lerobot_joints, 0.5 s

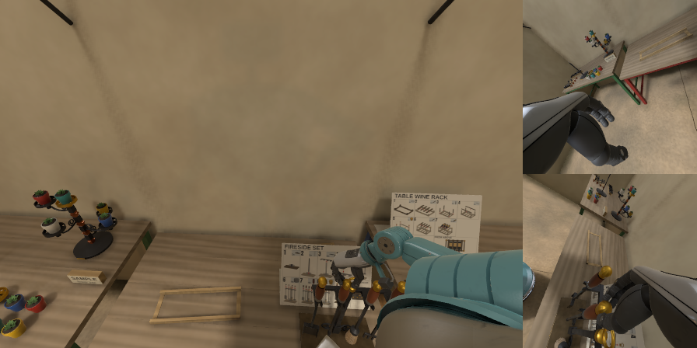R joints -51 46 31 107 68 -50 -29, 195 -499 1074, -19 -5 -98, 95 24 -20, 19, tips 13 27 124, 21 62 126, 4 61 125. L joints -63 33 12 104 48 -8 -13, 95 420 983, 0 0 -100, -100 0 0, 49, tips 15 -15 124, 21 -79 126, 4 -79 125. Torso joints 626. Base. Head -41 33. Camera 79 -58 1705, 64 -55 -54, -65 -76 0
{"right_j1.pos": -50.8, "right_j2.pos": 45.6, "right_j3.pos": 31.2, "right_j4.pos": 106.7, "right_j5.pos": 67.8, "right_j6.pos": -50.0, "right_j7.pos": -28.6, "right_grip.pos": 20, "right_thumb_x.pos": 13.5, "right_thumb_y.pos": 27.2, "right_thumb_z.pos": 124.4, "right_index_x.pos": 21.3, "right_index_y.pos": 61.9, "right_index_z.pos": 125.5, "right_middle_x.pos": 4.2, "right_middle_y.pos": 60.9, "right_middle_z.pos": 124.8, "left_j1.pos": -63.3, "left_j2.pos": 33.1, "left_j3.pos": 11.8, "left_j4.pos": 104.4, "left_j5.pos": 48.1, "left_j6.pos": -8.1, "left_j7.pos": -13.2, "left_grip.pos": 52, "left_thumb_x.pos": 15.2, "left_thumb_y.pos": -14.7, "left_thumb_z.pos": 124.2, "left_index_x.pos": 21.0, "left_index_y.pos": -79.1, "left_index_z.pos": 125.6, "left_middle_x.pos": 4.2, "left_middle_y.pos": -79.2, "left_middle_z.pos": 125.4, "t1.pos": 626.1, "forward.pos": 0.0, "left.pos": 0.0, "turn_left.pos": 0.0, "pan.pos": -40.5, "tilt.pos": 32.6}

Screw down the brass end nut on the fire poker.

{"right_j1.pos": -36.7, "right_j2.pos": 22.7, "right_j3.pos": 33.2, "right_j4.pos": 117.7, "right_j5.pos": 22.2, "right_j6.pos": -70.5, "right_j7.pos": 32.9, "right_grip.pos": 5, "right_thumb_x.pos": 16.7, "right_thumb_y.pos": 41.1, "right_thumb_z.pos": 121.2, "right_index_x.pos": 20.7, "right_index_y.pos": 53.2, "right_index_z.pos": 122.7, "right_middle_x.pos": 4.4, "right_middle_y.pos": 58.6, "right_middle_z.pos": 123.8, "left_j1.pos": -63.2, "left_j2.pos": 33.1, "left_j3.pos": 11.8, "left_j4.pos": 104.3, "left_j5.pos": 48.2, "left_j6.pos": -8.1, "left_j7.pos": -13.1, "left_grip.pos": 51, "left_thumb_x.pos": 15.3, "left_thumb_y.pos": -14.2, "left_thumb_z.pos": 124.2, "left_index_x.pos": 21.0, "left_index_y.pos": -79.2, "left_index_z.pos": 125.5, "left_middle_x.pos": 4.2, "left_middle_y.pos": -79.3, "left_middle_z.pos": 125.3, "t1.pos": 626.4, "forward.pos": -0.2, "left.pos": 0.1, "turn_left.pos": 0.0, "pan.pos": -40.5, "tilt.pos": 32.6}
